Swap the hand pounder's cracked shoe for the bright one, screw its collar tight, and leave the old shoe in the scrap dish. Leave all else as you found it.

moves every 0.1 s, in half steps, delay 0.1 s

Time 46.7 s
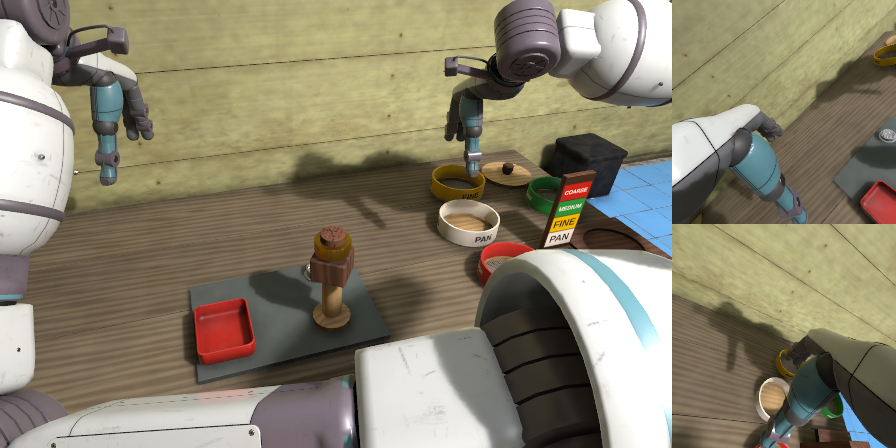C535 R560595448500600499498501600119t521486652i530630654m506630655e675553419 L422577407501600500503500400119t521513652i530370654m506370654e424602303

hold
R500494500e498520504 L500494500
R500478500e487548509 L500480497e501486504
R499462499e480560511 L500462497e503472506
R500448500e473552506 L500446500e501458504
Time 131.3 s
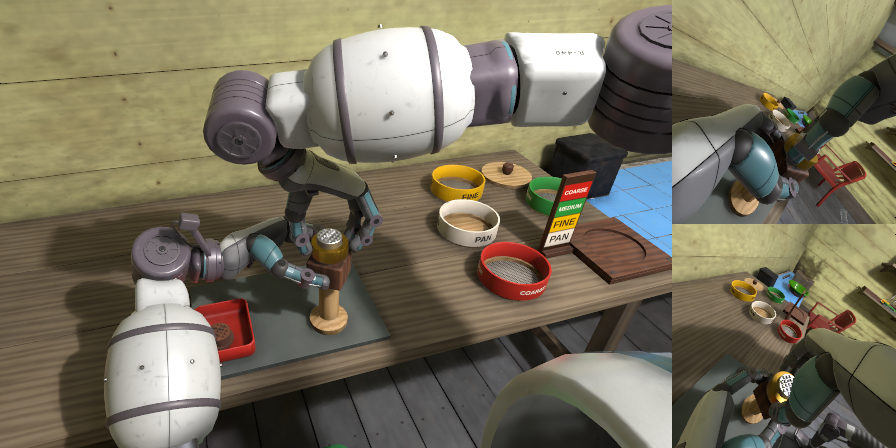C535 R499608394500600500594500535054t522520653i530594655m506594654e583536370 L498619395592526471470500405052t521479653i530408655m505407654e465654285

Rt500495500
hold
R500500500500490500500t499500500
R499500499500470500500t500501500
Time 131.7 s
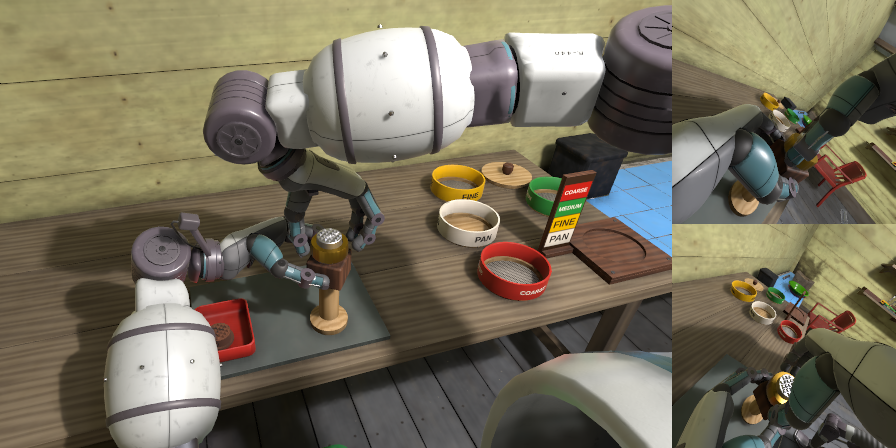C535 R499608394500600500594500535064t522515653i530599655m506599654e583536370 L498619395592526471470500405052t521479653i530408655m505407654e465654285

R499500499500442500500e539492516
R499500499501412501500e566492527
R500500497500392500500e589512537
R500498497500384500500e605528542
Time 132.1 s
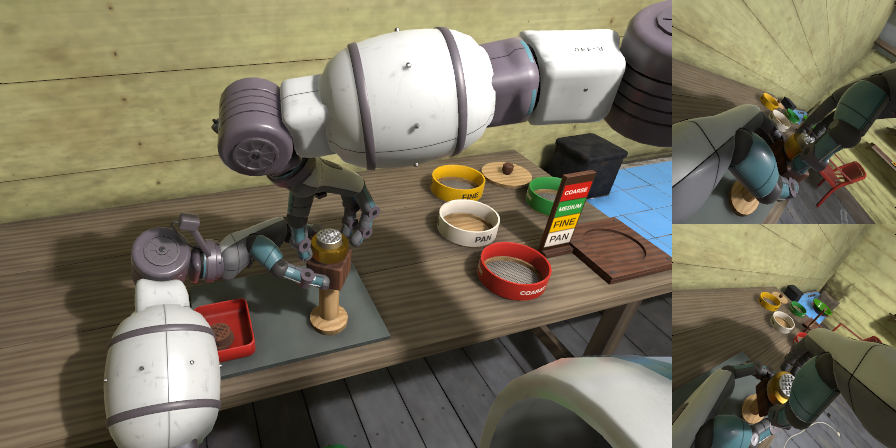C535 R499608394500600500575500566063t522516653i530599655m506599654e590535373 L498619395592526471470500405052t521479653i530408655m505407654e465655285

R502500496500384500500e616538540 Le500500500
R503502497500384503500e622556537
R501496499500384503500
R503502497499384501500
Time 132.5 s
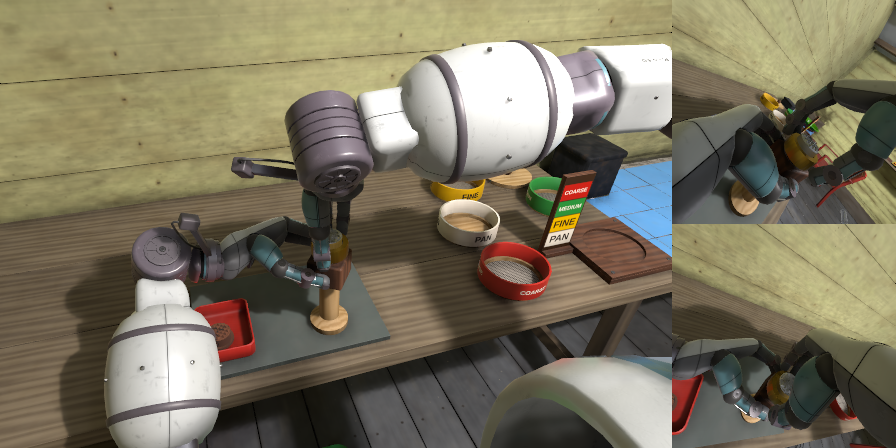C535 R498608393501600500504500600063t522516653i530600655m506599654e611541380 L498619395592526471470500405052t521479653i530408655m505407654e465654285

R503500497499386501500e613524513
R503500497497392503500e596508506
R503498500498400504500e574456497
R503500500497414503500e546432493
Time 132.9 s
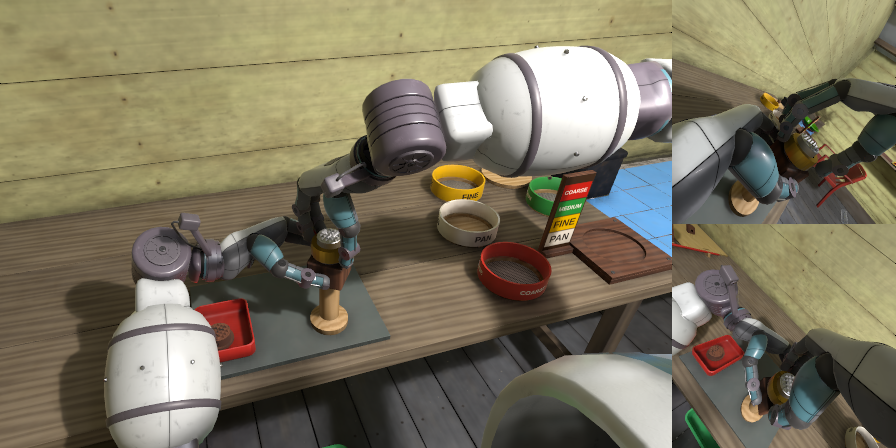C535 R499608393502600501432501574063t522516653i530600655m506599654e631545383 L498619395592526471470500405052t521479653i530408655m505407654e465654285

R501496501497426503500e525430488 Le501498499
R503502500497432503500e513482496
R503500503497434503500
R503500503497434500500
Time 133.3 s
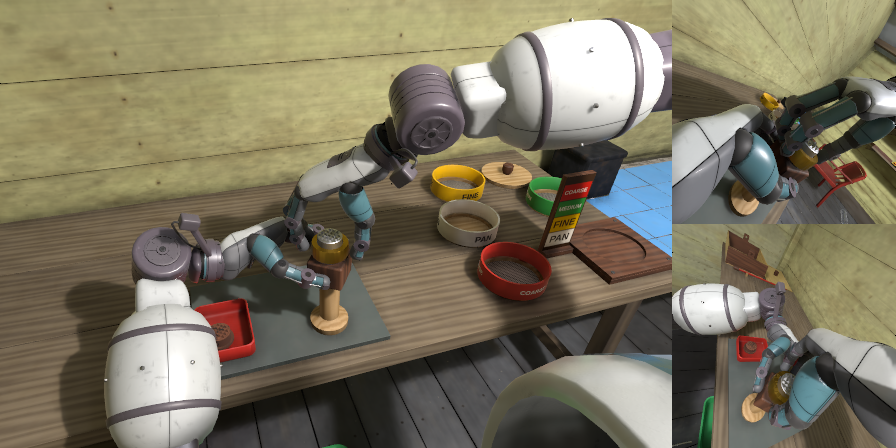C535 R499608392501600501404500527063t522516653i530600655m506599654e637534382 L498619394592526471470500405052t521479653i530408655m505407654e465654285

R501500504497434500500
R501500501497430500500e474578508
R501500501497424500500
R500500500499418499500e438560500
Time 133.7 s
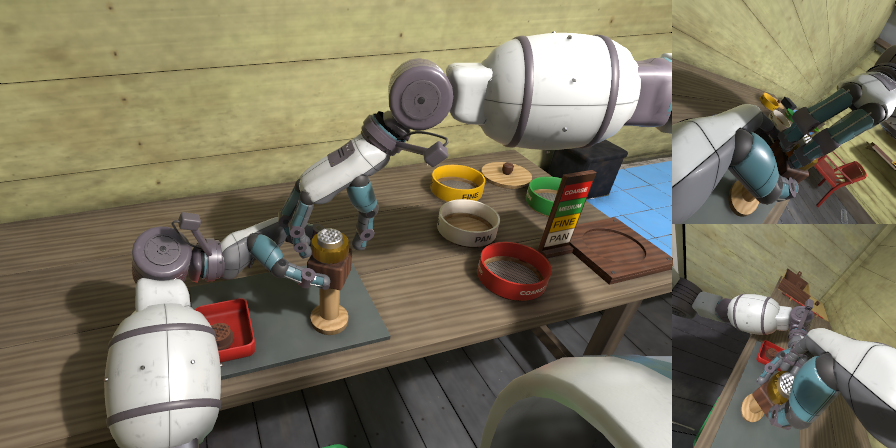C535 R500608393500600501402500480063t522516653i530600655m506599654e636549384 L498619395592526471470500405052t521479653i530408655m505407654e465655285

R501504501499410499500
R500502503500400497500e396528490
R500502503499392496500t500503500i500497500m500497500 Lt503468493
R499498501499386496500t500505500i500495500m500495500e361494474
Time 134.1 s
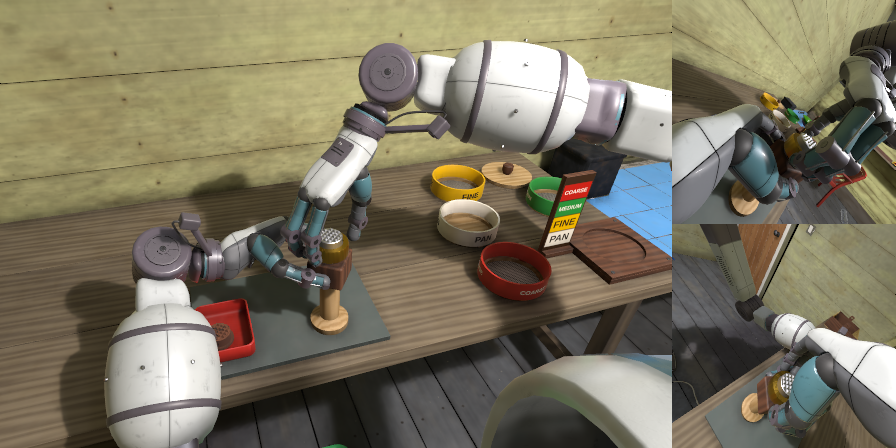C535 R501608393499600501432500427063t522516653i530600655m506599654e622559383 L498619395592526471470500405052t521479653i530408655m505407654e465654285

R497500500499394496500t500505500i500495500m500495500e370478468
R499498501502416496500t500505500i500495500m500495500e395458472
R500498500502454496500t500504500m500497500
R503498500502502496500t500509499i500494499m500497499
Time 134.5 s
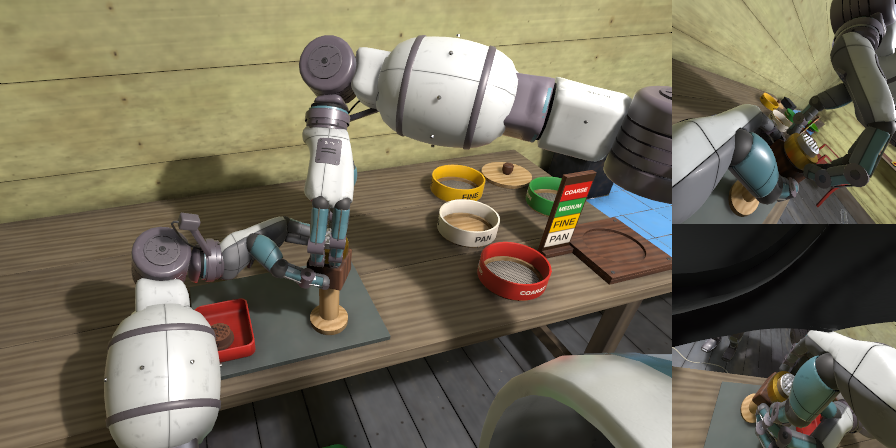C535 R500608394498600500495500400054t522521653i530594655m506594654e598556378 L498619395592526471470500405052t521479653i530408655m505407654e465654285

R503500500500548497500t501520496i499487497m500494498e552498515
R503500500501584499500t502527494i499483496m500491497
R501500499500602500500t502523495i499486497m500493498
R500498497499608501500t502521496m501491498
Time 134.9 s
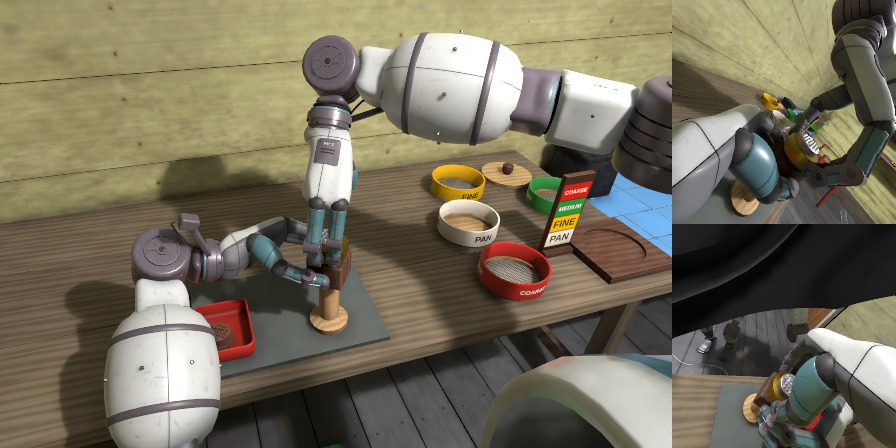C535 R500608393501600501473501404049t521523653i530592654m505594654e605555380 L498619395592526471470500405052t521479653i530408655m505407654e465654285

R500498497500606503500t502517497i500488498m501493499e624488516
R499498499500602503500t502515498i500489499e607464510
R499498499501596504500t502514498i499491499m500494499
R499498499500586506500t501512498i499491499m500494499e571430497
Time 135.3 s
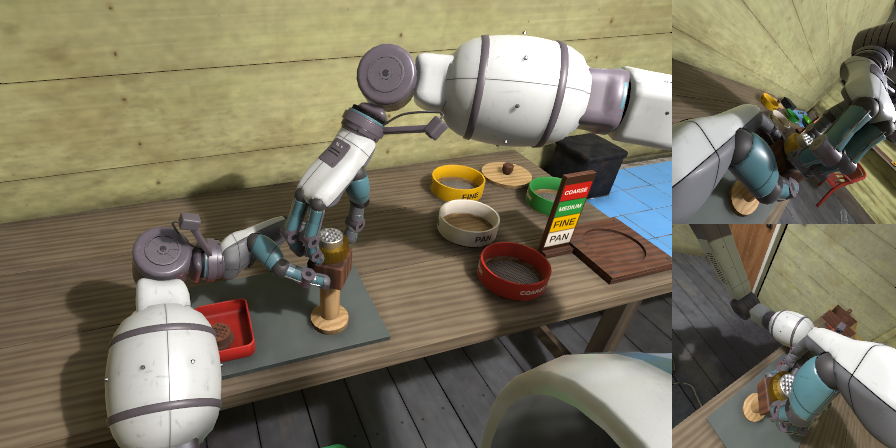C535 R500608393502600501417502445050t521523653i531592654m506594654e627552383 L498619395592526471470500405052t521479653i530408655m505407654e465654285

R499498499498576504500t500510499i499493499m500496500
R499500499500572503500t500508499i500494499e520402487
R499500499501568501500t500507499
R500500500501564501500t501507499i499495499
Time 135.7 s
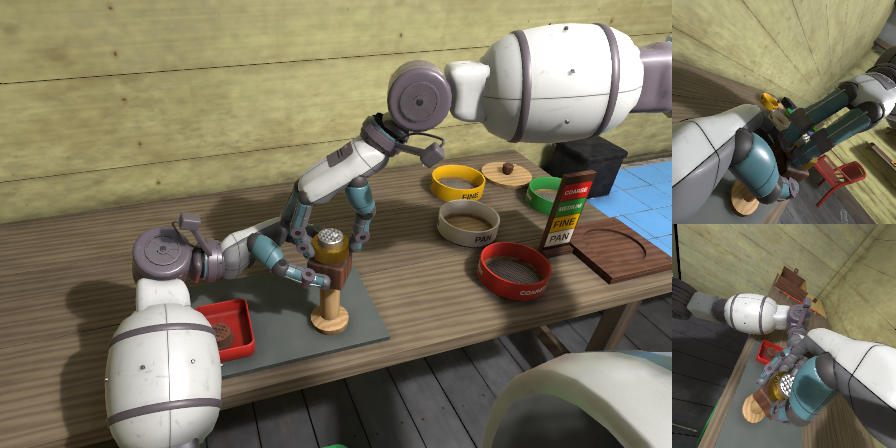C535 R500608393501600500400501497050t522522653i530592655m505594655e636537382 L498619395592526471470500405052t521479653i530408655m505407654e465654285

R499500501500562503500t501506499e491434484
R499500501500564503500e492486497
R500500500500572500500t502508499e493538510
R500500503500578500500t503510499i499494499e484578518
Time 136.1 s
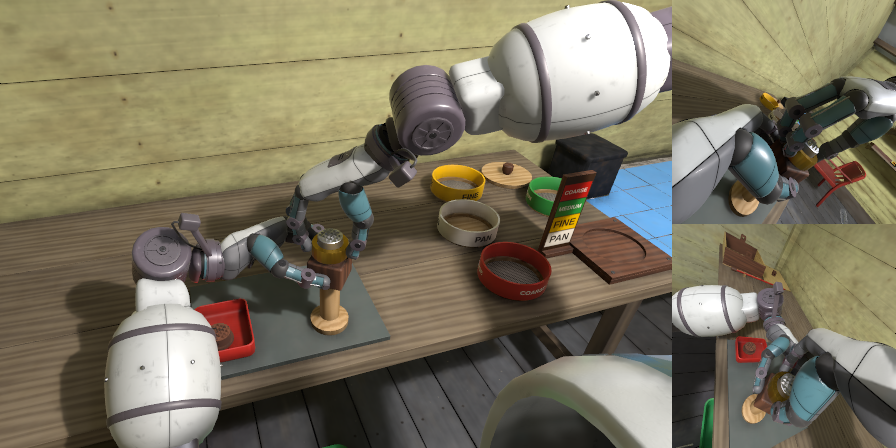C535 R499608393500600500408500539051t520522653i530592654m506593655e635524379 L498619395592526471470500405052t521479653i530408655m505407654e465654285

R500500506503588500500t503511499i499494499m500495498e464572514
R497500503503596500500
R496502501501602499500i499493499m500496499
R496500501501604499500t502512498i500492499e400516492 Le500500497
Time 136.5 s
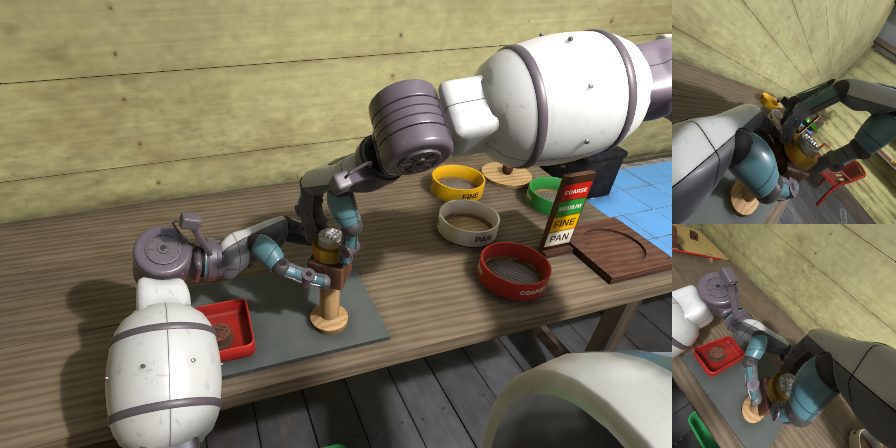C535 R499608393499600499445500584050t521522653i530593654m505592654e629537382 L498619395592526470469500405052t522479653i530408655m505407654e465654286

R497502503501604499500i500491499
R500502503501606499500
R500500500502606496500e388514476
R500500500502596496500t504512499i499494499e396508473
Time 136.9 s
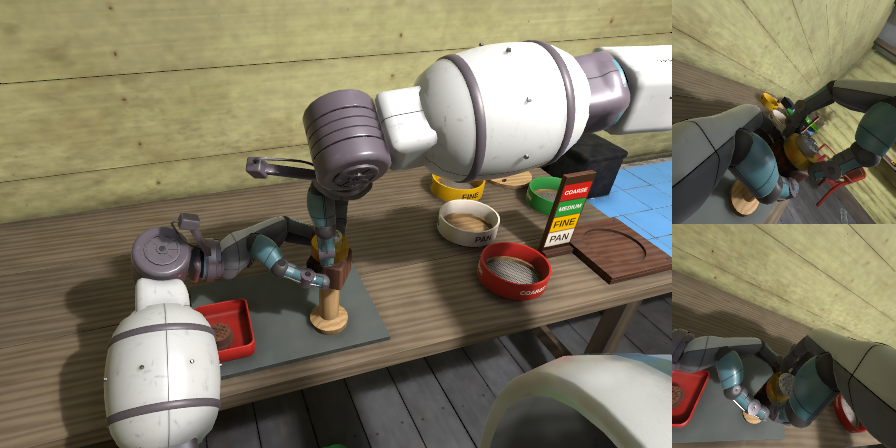C535 R499608394498600499514501599050t520521653i531592655m505592654e610541380 L498619395592526471470500405052t521479653i530407655m505406654e465654285

R500500500500580497500t508516499i498491499m500495499
R500500500500554497500t509527495i498485497m501492498
R503502500500532497500t508533493i498481496m501489497e469510490
R503502500500526497500t510533492i498481495
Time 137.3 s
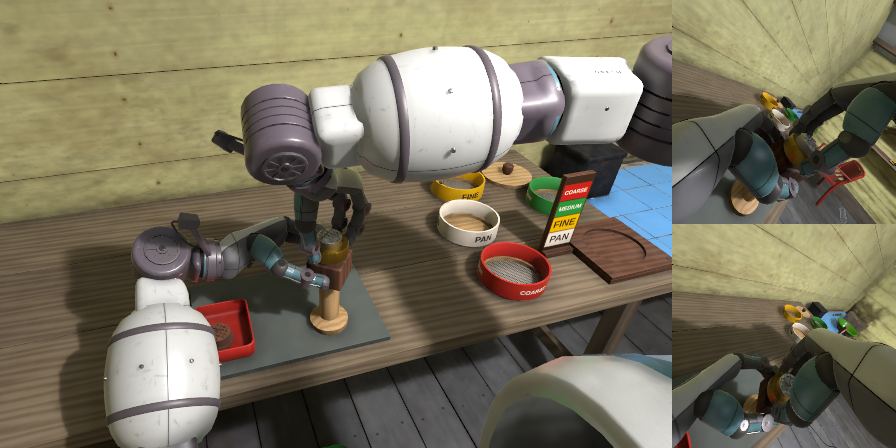C535 R499608394499600500563501577050t518522653i531591655m506593654e595544376 L498619394592526470469500405052t521479653i530407655m505406654e465654286

R501500501499530499500t511534492i498479495m500487497e474494489
R500500500499536499500t512534492e471484486
R500500500500538500500e469474485
R501500499500528500500t514535491
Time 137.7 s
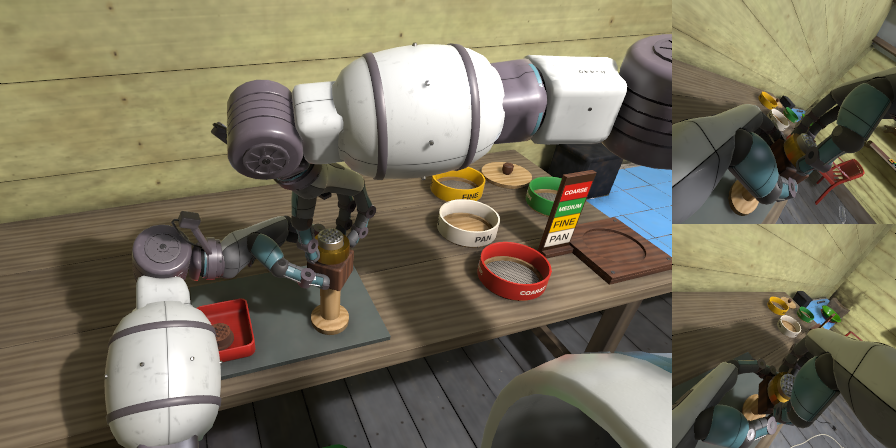C535 R499608394500600500576500565049t515522653i531590654m506593655e591542374 L498619395592526469468500405052t520479653i530407655m506406655e465654286

Rt516535491
hold
Rt517534492m500487496 Lt505469494
Rt515533493i498481496
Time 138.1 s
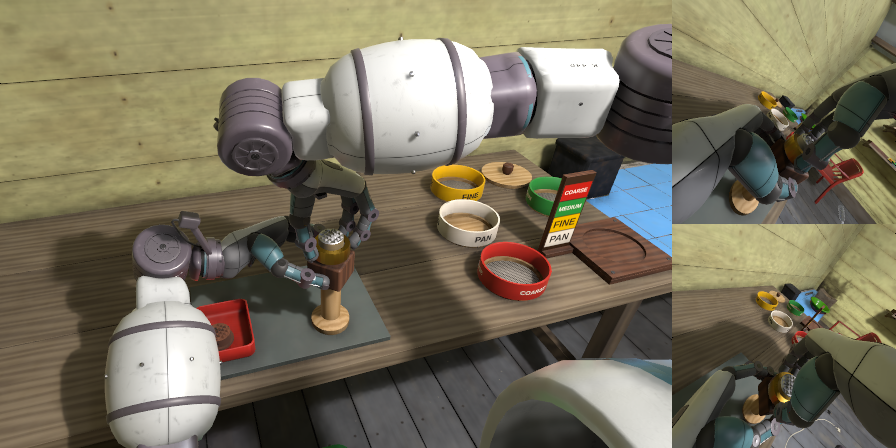C535 R499608394500600501582500557049t515523653i531590654m506593655e588541373 L498619394591526469468500405052t520479653i530407655m506406655e464654287

R499502499499494499500t504515498i499491499m500494499
R499502499499480499500t495499500i500501500m500500501 Lt505470494i499521495
R500502497500478500500m500501500e517484503 Lt502485498i500510498m500506498
R501502499499486501500t495499500i500501500 Lt499500500i500499500m500499500
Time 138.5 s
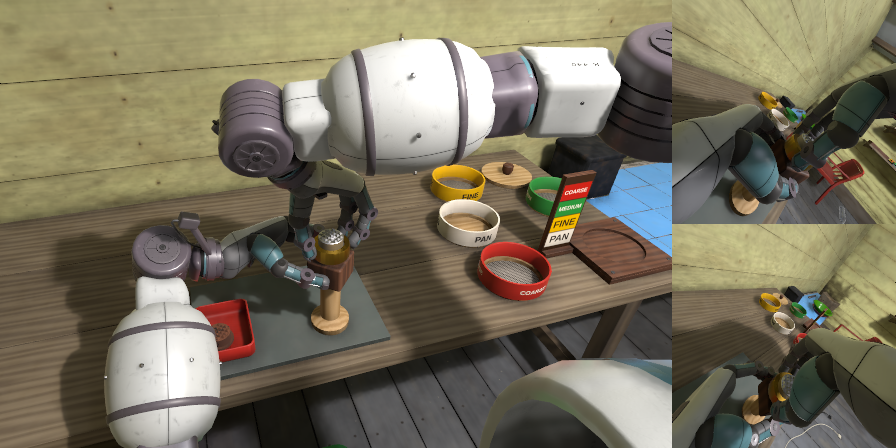C535 R499608394501600500579499562050t520522653i532590655m506593655e589540373 L498619394592526469468500405052t521479653i530408655m506406655e464655286

Ri500501500m500501500
R500502500t498500499i500502500m500502500 Lt499500499i500498500m500498500
Rt500496499i500505500m500505500 Lm500498500
Rt503499500i499503500m500501500 Lt499500500i500499500
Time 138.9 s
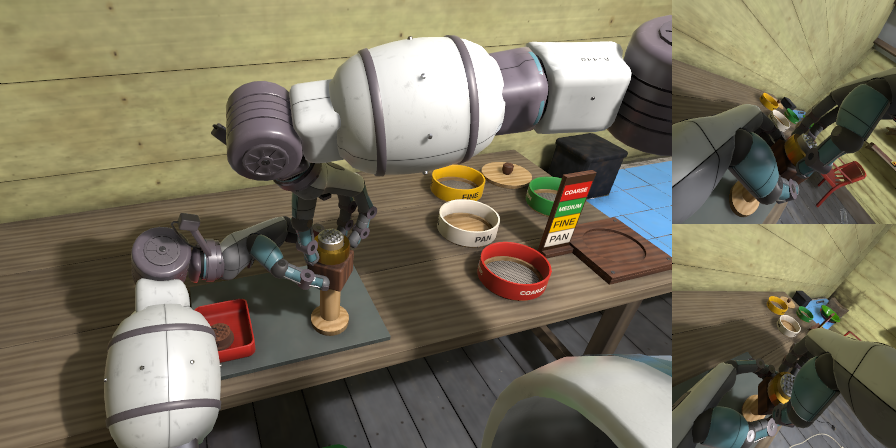C535 R499608394500600500575500567054t515520653i532593655m506595655e590539374 L498619395592526471470500405056t521482653i530406655m506405655e465654285

R500490500t504497500i499504499m500503499 Lt500503500i500495500m500495500
R500476500t504496501i499505500m500505500 Lt500507500i500492500m500493500
R500458500t503493500i499508500m500509499 Lt501510500i500489500m500490500
R500442500500496500500t502494500i499508500m500507500 Li500491500m500492500
